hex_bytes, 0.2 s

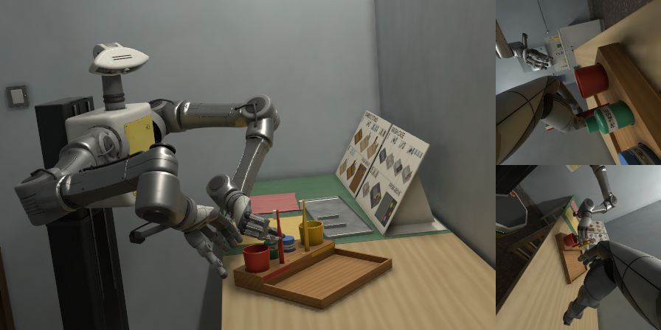R -93 450 1265, 48 87 7, 13 -15 98, 104, tips 9 -10 133, 25 112 135, 6 113 135, -11 113 131. L 25 519 1590, 86 40 -31, 32 3 95, 3, tips 16 -37 135, 17 -63 136, 7 -49 68, -11 -47 60. Base. Camera 1416, -2 20 98, 100 10 0

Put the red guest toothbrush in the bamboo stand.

800800800800800800000800800800800800800800800800800800800800800800800800800F8F7FB81A7FD8007F07FE800800800800800800800800800
